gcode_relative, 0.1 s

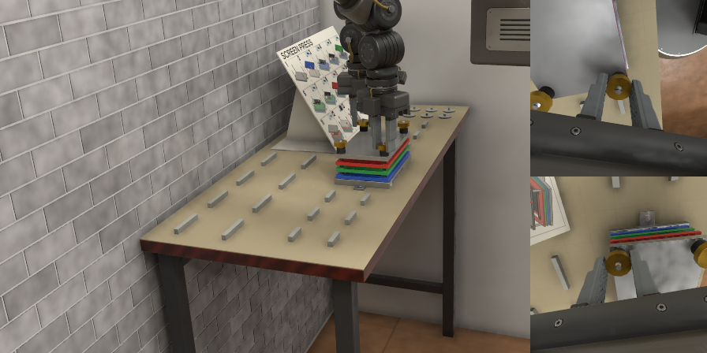R 489 -89 98, 0 0 -100, -96 -30 0, 29. L 361 60 98, 0 0 -100, -96 26 0, 28. Base. Camera -280 1343 569, 57 -75 -35, -81 -58 -9

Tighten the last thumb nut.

T1 G91 G1 X0.0 Y0.0 Z0.0 A0.0 B0.0 C-1.6 S19.8
T2 G91 G1 X0.0 Y0.0 Z0.0 A0.0 B0.0 C-1.4 S21.4
